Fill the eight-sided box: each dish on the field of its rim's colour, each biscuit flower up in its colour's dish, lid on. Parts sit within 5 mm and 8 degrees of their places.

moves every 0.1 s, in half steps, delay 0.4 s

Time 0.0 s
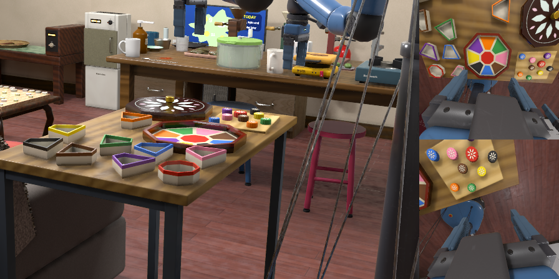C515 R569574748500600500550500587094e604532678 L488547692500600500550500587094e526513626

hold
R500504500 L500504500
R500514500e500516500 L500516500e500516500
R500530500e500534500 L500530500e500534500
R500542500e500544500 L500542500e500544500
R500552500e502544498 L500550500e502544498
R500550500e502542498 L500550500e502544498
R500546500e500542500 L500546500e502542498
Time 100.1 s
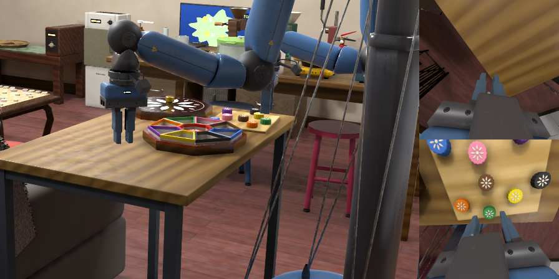C515 R550610742500600500524500597048e623560712 L456599598500600500591500541016e529559625

R500518500
R500526500
R500528500
R500522500
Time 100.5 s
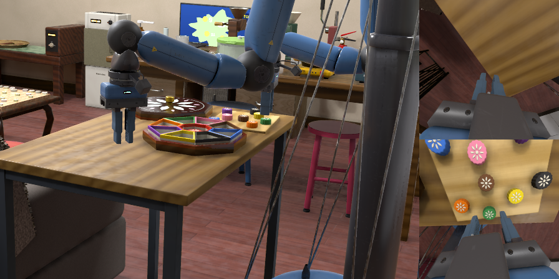C515 R550611742500600500523500597048e623560712 L456599598500600500591500541016e529559625

R500514500
R500508500
hold
hold
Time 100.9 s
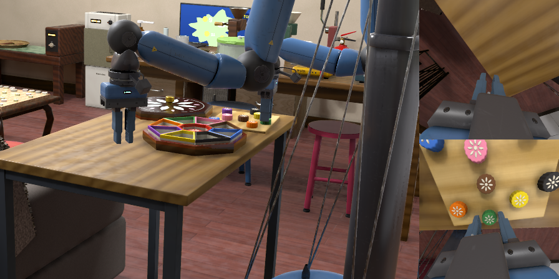C515 R550617742500600500523500597040e623560712 L456599598500600500591500541016e529559625

R500498500500500502492
hold
hold
hold
hold
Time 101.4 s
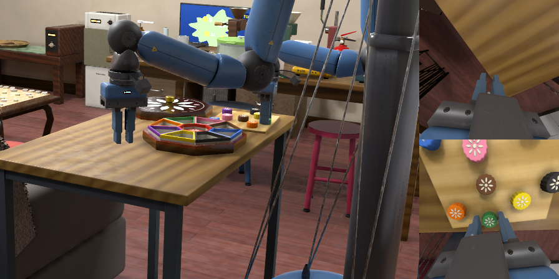C515 R550617742500600500523500597040e623559711 L456599598500600500591500541016e529559625

hold
hold
R500492500
R500480500
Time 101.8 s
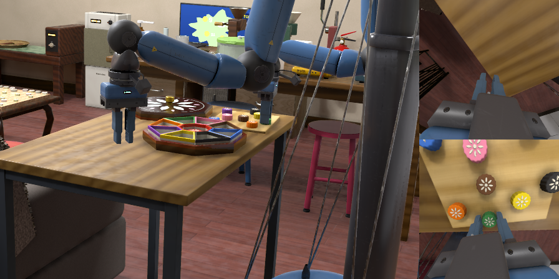C515 R550617742500600500523500597033e624559711 L456599598500600500591500541016e529559625

R498458498500498500500
R489442493500496498500
R466444480500490498500
R438456467500482500500
R412476453500474500500
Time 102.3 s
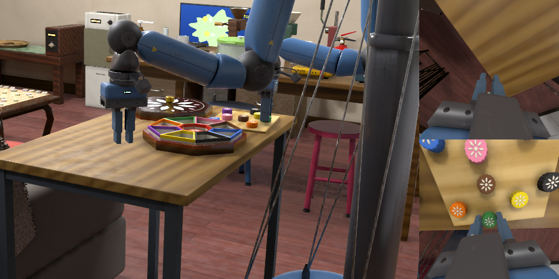C515 R549612742499600500523500597033e623560712 L456599598500600500591500541016e529559625

R395492443500470500500
R386498436500468500500
R384500436500466500500
R384500436498466500500
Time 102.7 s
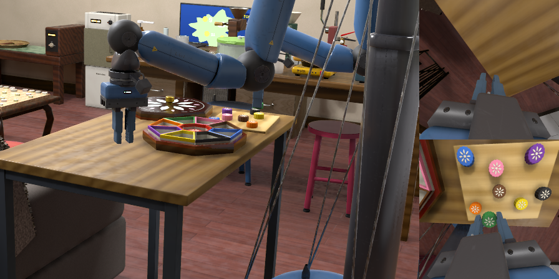C515 R537603735500600500510500600033e613560716 L456599598500600500591500541016e529559625

R384500436498466502500
R389500438500466502500
R395498443500470502500
R417498455498476502500
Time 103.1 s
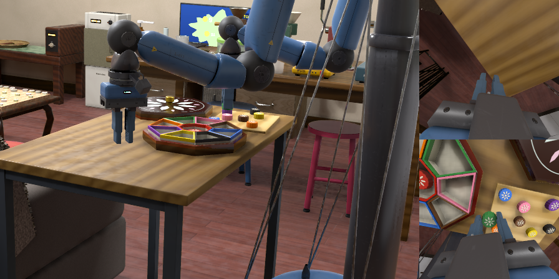C515 R512603721501600500485500599033e590558717 L456599598500600500591500541016e529559625

R442500470498482500500
R470508485
R490514497500498502500
R500516500
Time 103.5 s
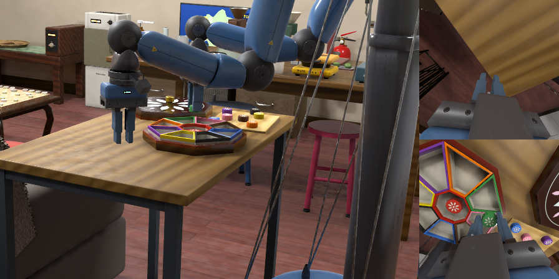C515 R490603708500600500463500593033e569550714 L456599597500600500591500541016e529559625

R500512500
R500506500
hold
hold
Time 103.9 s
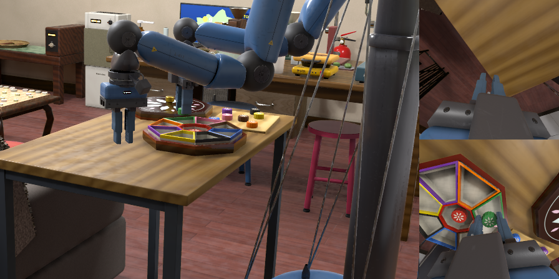C515 R486605706500600500459500591033e566548713 L456599598500600500591500541016e529559625

hold
hold
hold
R500498502
hold
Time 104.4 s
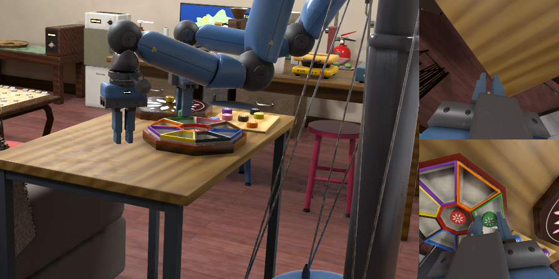C515 R486606706500600500459500591033e566548713 L456599598500600500591500541016e529559625

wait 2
R500508500
R500516502500498500500
R500526502
R500532500
R500532500
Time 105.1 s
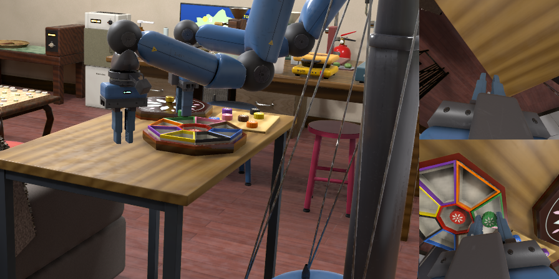C515 R486607706500600500460500591033e566548713 L456599598500600500591500541016e529559625

R500524500
R500514500
R500508500
hold
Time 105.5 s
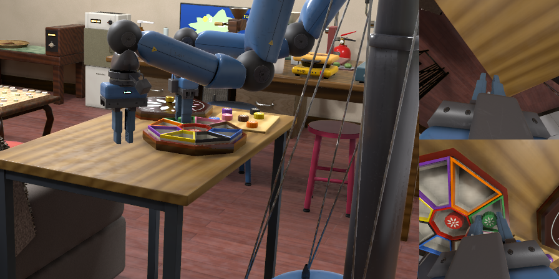C515 R486613707500600500459500591033e565548713 L456599598500600500591500541016e529559625

hold
hold
R502498500500500500506
hold
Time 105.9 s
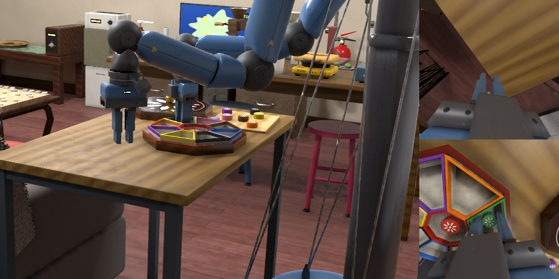C515 R486616707500600500459500591033e565548713 L456599598500600500591500541016e529559625

R500498500
R500496500
R500490500
R500480500
R502460502
R507444505500504500500
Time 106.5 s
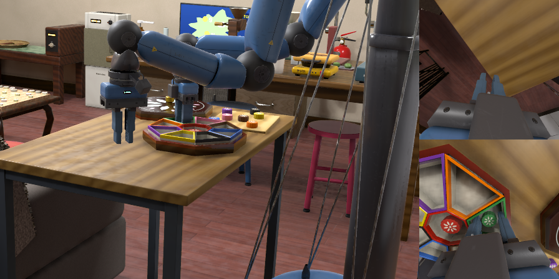C515 R486615707500600500459500591039e565548713 L456599598500600500591500541016e529559625

R519444522500514500500
R535456544500526500500
R554478571500540500500
R570494591500550498500
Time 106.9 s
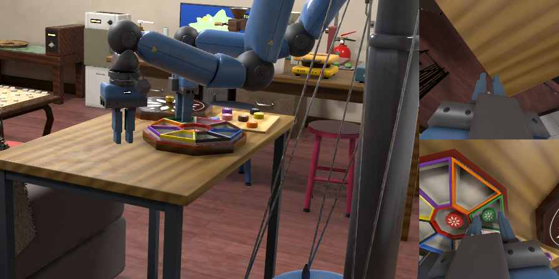C515 R486607707499600500460499592039e566549713 L456599598500600500591500541016e529559625

R579500600500556498500
R579500600500558500500
R579502598500558500500
R573502593500554500500
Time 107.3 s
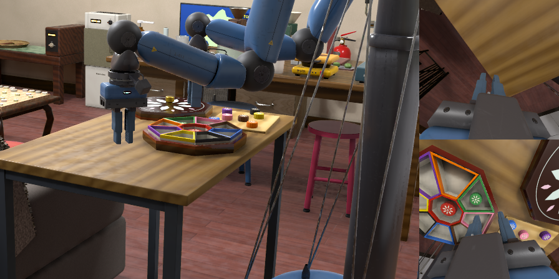C515 R497601721500600500487500599039e576554718 L456599598500600500591500541016e529559625

R558504574500542498500
R540510550502528498500
R521528526502516500500
R507542509
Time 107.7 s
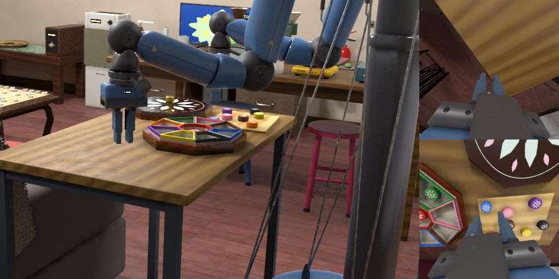C515 R514601743499600500529501596039e590558722 L456599598500600500591500541016e529559625

R500538502
R500524500
R500512500
hold
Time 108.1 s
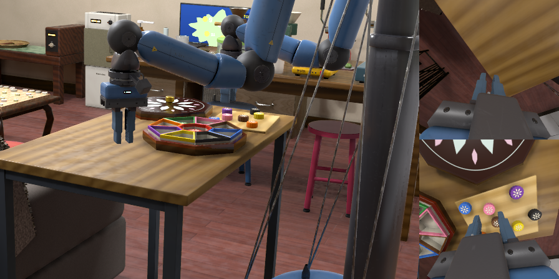C515 R520608750500600500542500591039e594559723 L456599598500600500591500541016e529559625

hold
hold
R500508500
R500516500
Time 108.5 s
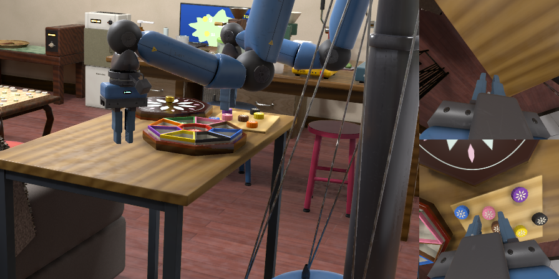C515 R520610750500600500542500591039e595559723 L456599598500600500591500541016e529559625

R500524500
R500528500
R500524498
R500516498
R500508500
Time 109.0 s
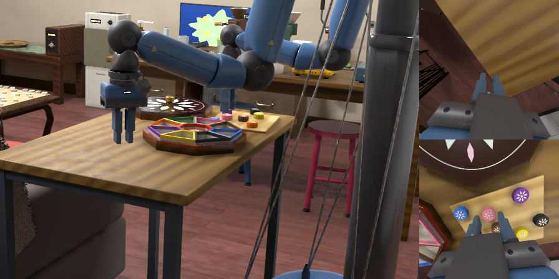C515 R520612750500600500542500591039e595559723 L456599598500600500591500541016e529559625

hold
hold
R500498500500500500493
hold
